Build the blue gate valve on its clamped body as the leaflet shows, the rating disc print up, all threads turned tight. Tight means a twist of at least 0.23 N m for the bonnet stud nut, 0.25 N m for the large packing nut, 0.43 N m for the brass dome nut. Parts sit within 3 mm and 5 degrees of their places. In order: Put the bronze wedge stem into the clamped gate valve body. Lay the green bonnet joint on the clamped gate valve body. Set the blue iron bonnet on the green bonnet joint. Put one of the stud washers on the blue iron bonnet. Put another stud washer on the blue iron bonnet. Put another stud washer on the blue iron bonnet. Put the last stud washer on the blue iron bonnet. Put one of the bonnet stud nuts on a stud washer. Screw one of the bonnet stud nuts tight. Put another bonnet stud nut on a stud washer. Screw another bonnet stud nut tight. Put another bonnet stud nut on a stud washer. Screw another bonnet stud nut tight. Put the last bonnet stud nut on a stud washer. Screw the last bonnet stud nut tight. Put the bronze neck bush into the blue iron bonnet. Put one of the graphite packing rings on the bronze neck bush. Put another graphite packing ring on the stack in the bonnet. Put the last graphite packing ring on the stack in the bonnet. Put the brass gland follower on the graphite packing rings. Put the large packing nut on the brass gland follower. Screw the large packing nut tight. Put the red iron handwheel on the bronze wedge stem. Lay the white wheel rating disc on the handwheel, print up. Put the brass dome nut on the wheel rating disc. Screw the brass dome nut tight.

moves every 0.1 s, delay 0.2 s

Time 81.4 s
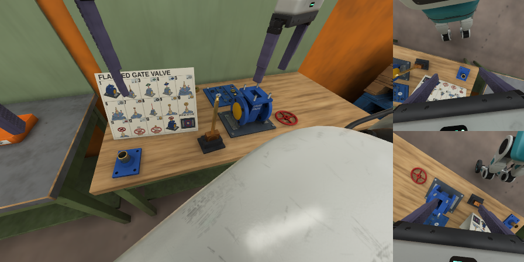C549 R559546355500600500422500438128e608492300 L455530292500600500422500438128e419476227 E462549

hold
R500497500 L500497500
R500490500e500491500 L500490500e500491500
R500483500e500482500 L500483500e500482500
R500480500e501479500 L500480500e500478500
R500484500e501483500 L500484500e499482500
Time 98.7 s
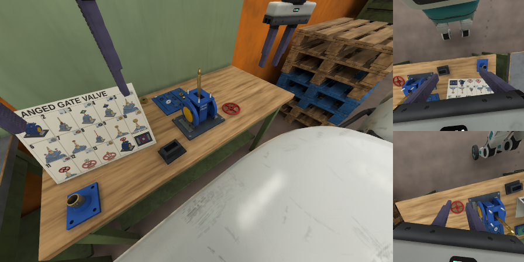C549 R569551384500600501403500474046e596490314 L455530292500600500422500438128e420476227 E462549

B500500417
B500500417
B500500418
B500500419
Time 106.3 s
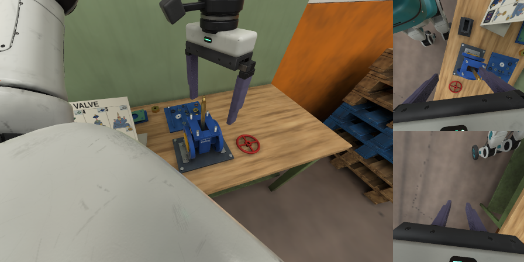C549 R665551199500600500455500589046e601490158 L508556324501600500433501575127e436496333 E540549

L462523532500504501500
L462523532501504501500
L461524532501504501500
L461524532501504501500
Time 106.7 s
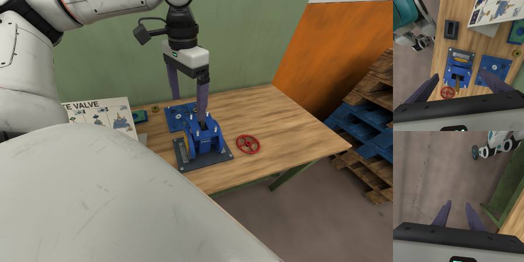C549 R665551199500600500455500589046e602490158 L491566338500600499438501579125e419509333 E540549

L461524532500504501500
L462523532500504500497
L462523532501504500500
L462523533501504500500
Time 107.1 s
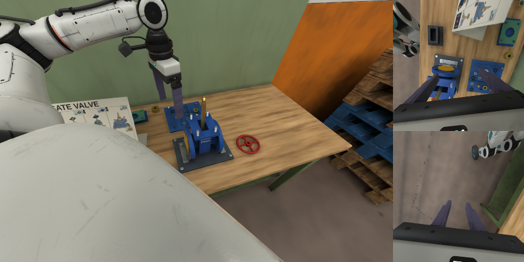C549 R665551199500600500455500589046e602490158 L476575350500600499443501582125e406521328 E540549

L462523533501504501500
L461523532501504501500
L462523532501504500500
L462524533501504500500
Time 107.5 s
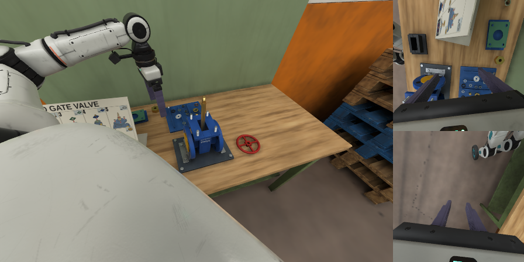C549 R665551199500600500455500589046e601490158 L457587365500600499449501586122e398530322 E540549

L462524533501503501500
L462523533501503501500
L462523533501504500500
L462523533501504500500
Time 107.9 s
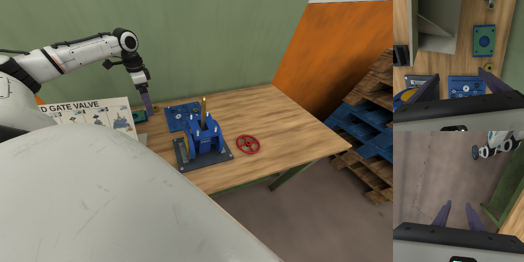C549 R665551199500600500455500589046e601490158 L440598379500600499454501589122e395533319 E540549

L463524533502504500500
L464525533502504500500
L469529529501503500500
L476533523501503501500
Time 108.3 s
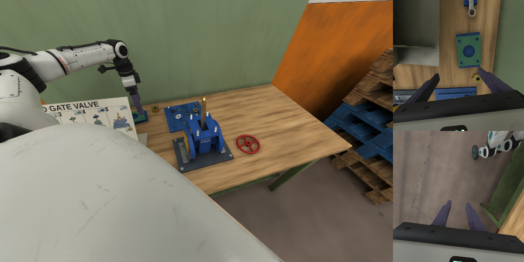C549 R665551199500600500455500589046e601490158 L422608392500600499460501591122e397532321 E540549

L488531514
L497525506502500500500
L501514502
hold
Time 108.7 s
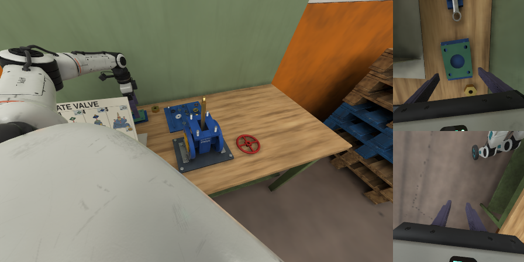C549 R665551199500600500455500589046e601490158 L413622399500600499463501593122e404533328 E540549

L502500501
hold
hold
hold
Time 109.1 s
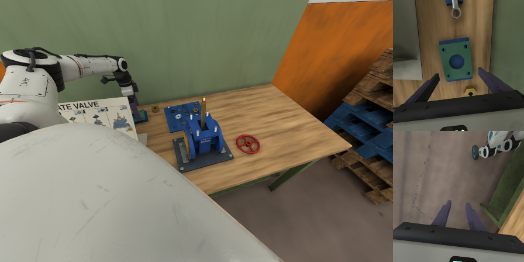C549 R665551199500600500455500589046e601490158 L414624400500600500462500593122e405533328 E540549

L501508500
L501515500500501500500
L500516500
L500513500
L500508500
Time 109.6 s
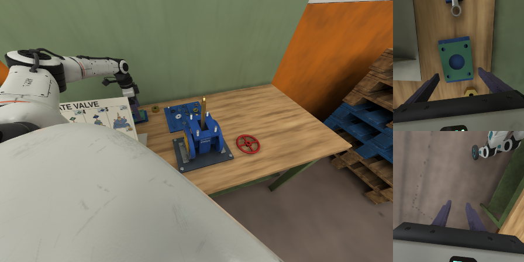C549 R665551199500600500455500589046e601490158 L414627400500600500463500593122e406534329 E540549

L500503500
hold
L500500500500500500474
hold
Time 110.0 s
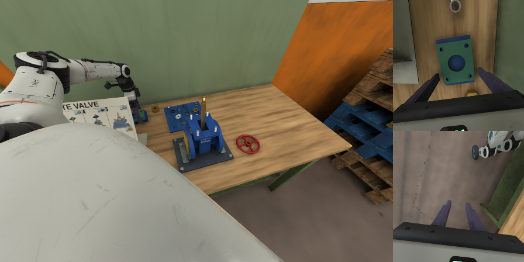C549 R665551199500600500455500589046e601490158 L414631400500600500463500593122e407535330 E540549

hold
hold
hold
hold
hold
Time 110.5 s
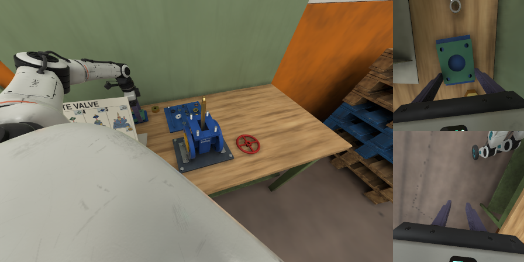C549 R665551199500600500455500589046e601490158 L414631400500600500463500593099e407535330 E540549

hold
L500493500
L501485500
L506474499500497500500
L514466499500494500500
L526463497499490500500
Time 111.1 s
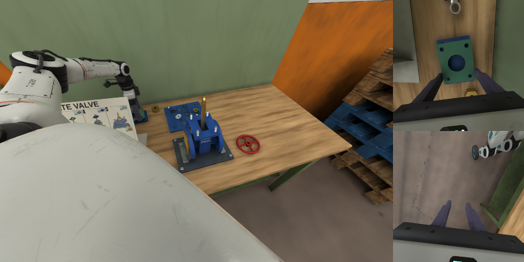C549 R665551199500600500455500589046e601490158 L414628400500600500463500593099e406534329 E540549

L536464495499487500500
L543466495500484500500
L546467495499483500500
L547468495499483500500e515488510
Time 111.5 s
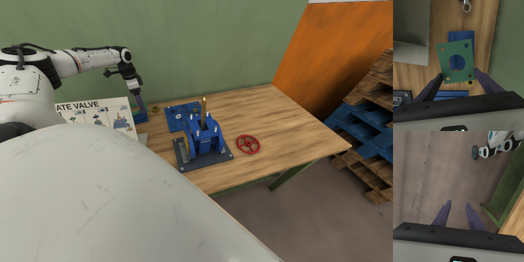C549 R665551199500600500455500589046e601490158 L425613399500600500450500587099e404532327 E540549

L546468494500482500500e515487510
L543465492500482500500e514487508
L539462491499482499500e514487507
L534457489499482499500e513486506
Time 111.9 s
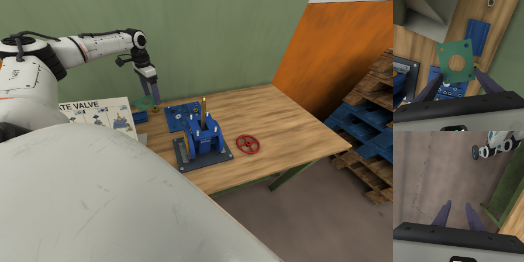C549 R665551199500600500455500589046e601490158 L444598397499600501429499571099e408527331 E540549

L529455487500482500500e511485504
L528454485500483500500
L529455484499483500500
L531457482499482500500
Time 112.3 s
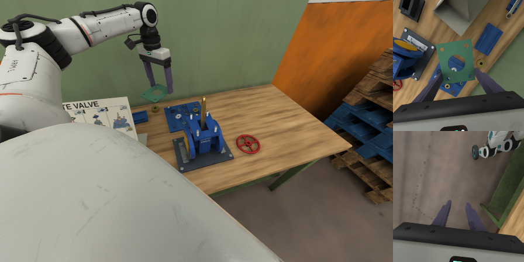C549 R665551199500600500455500589046e601490158 L460580392500600501413499549099e413521333 E540549

L534460480500482500500
L536466475500482500500
L536471470499482500500e516481501
L536478464499482499500e514482500
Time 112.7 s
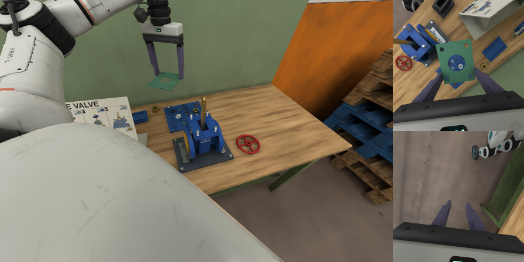C549 R665551199500600500455500589046e601490158 L473561384500600501403499524099e420514335 E540549

L535482460500482499500e511486499
L534485458500483500500e513487499
L533488458499483500500e515485499
L531498460499483499500
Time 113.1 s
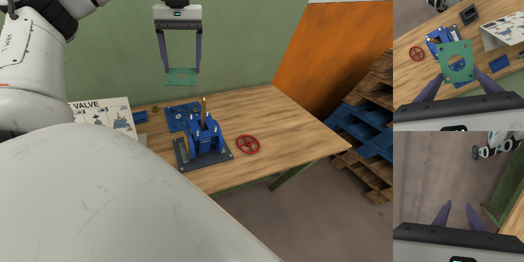C549 R665551199500600500455500589046e601490158 L487552372500600501400500500099e426507335 E540549

L527508465499485499500
L517518479
L506522493499497499500
L500515500
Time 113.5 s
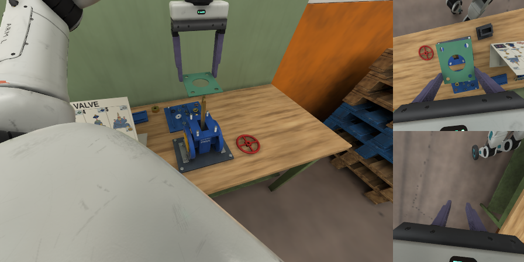C549 R665551199500600500455500589046e601490158 L502549353499600501404499473099e432502335 E540549

L499505501
hold
hold
hold
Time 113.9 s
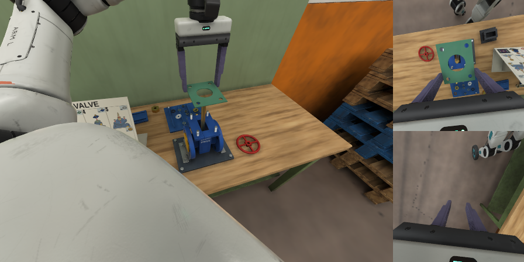C549 R665551199500600500455500589046e602490158 L504555351500600500404500470099e432504336 E540549

L500500500
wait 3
L500504500
L500507500
L500509500
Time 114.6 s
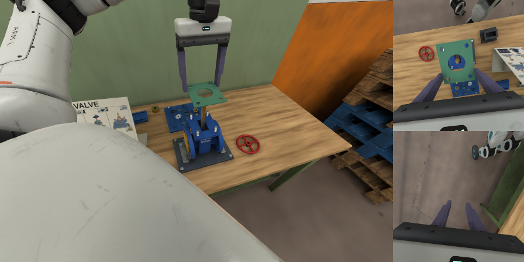C549 R665551199500600500455500589046e601490158 L504556351500600500404500470099e432504336 E540549

L500512499
L500528499
L500546500e496514504
L499555501e496516504
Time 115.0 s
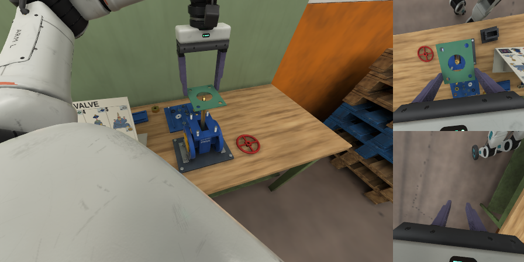C549 R665551199500600500455500589046e601490158 L504560351500600500404500470099e432506337 E540549

L499552500
L500534499500501500500
L500514500
L500505500500500500500
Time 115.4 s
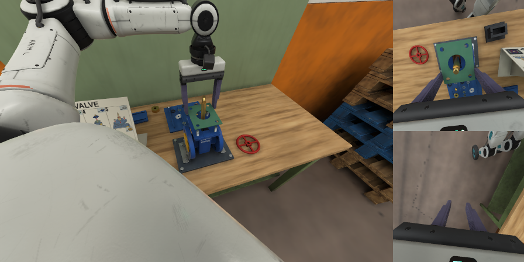C549 R665551199500600500455500589046e601490158 L504581351500600500404500470099e430513338 E540549

L500506500
L500511500
L500514500
L500511500
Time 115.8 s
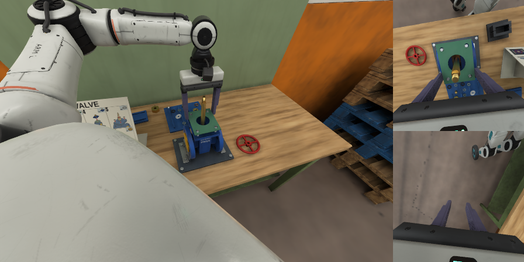C549 R665551199500600500455500589046e601490158 L504586351499600500404500471099e430515339 E540549

L500506500
hold
L500501500
L500500500
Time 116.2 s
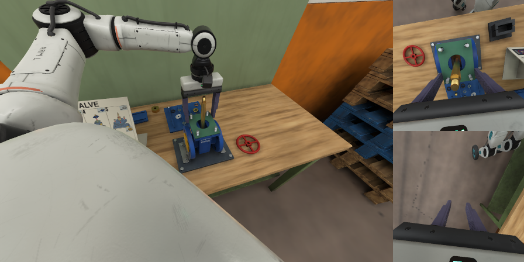C549 R665551199500600500455500589046e601490158 L504591351499600500404500471099e430516339 E540549

hold
L500500500500500500517
hold
hold
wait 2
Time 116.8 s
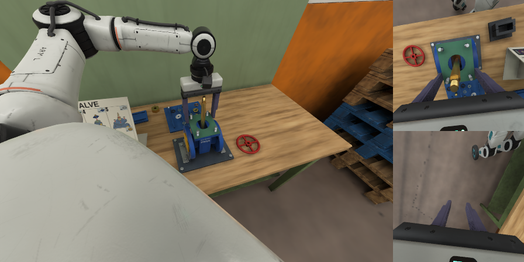C549 R665551199500600500455500589046e601490158 L504591351500600500404500471106e430516339 E540549

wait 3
L500490500
L500478500
L500464500e500485496
L500455500
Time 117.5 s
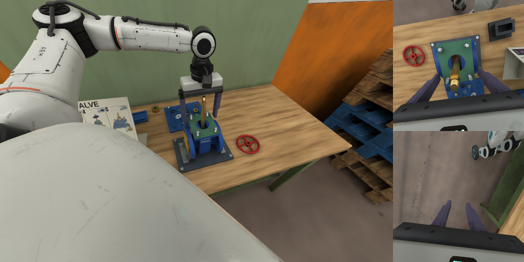C549 R665551199500600500455500589046e601490158 L504589351499600500404500471116e430516339 E540549

L500448500
L499446500
L495447499
L487453497e495484492
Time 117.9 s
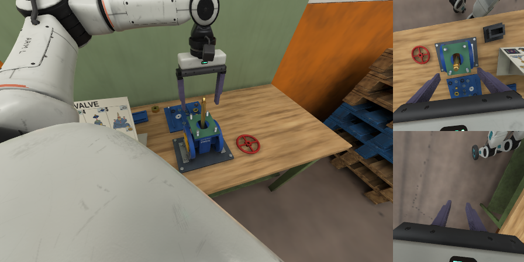C549 R665551199500600500455500589046e601490158 L504571351500600500404500471116e430509338 E540549

L470474493
L455496490
L449513489
L453523489
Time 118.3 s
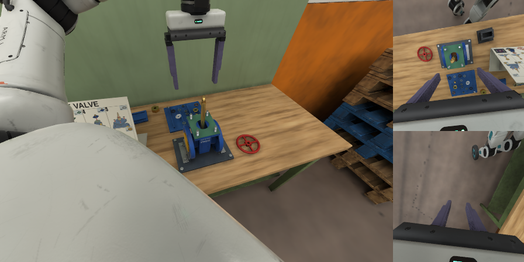C549 R665551199500600500455500589046e601490158 L497552349500600500404500471116e426504334 E540549

L469535492
L484542496
L494538498
L498528499
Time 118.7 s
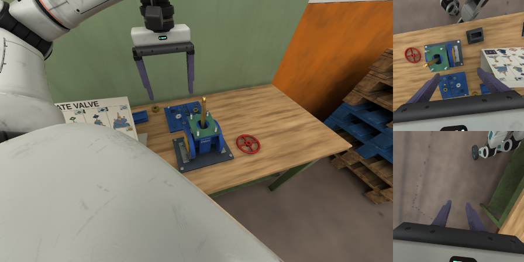C549 R665551199500600500455500589046e602490158 L479561345500600501404501471116e409516329 E540549

L499515500
L499505500
hold
hold
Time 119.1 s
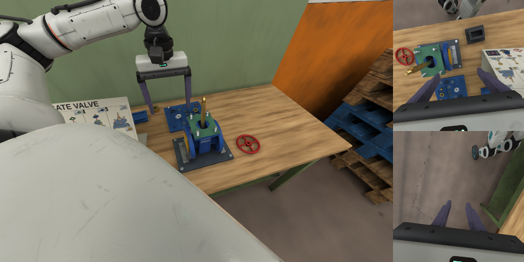C549 R665551199500600500455500589046e601490158 L477573344500600500404500471116e406522328 E540549

B500500501
B500500507
B500500520
R500500501 B500500535
B500500548
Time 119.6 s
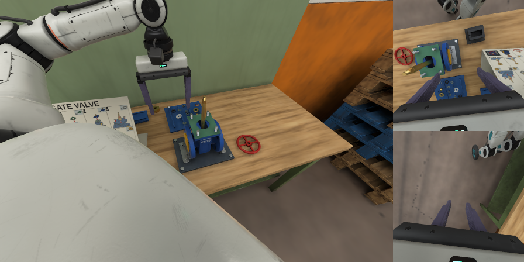C549 R665551199500600500455500589046e601490158 L477573344500600500404500471116e406522328 E540549

R500500502 L499501500 B500500558
L499500500 B500500566
L499500500 B500500571
R500499501 B500500573
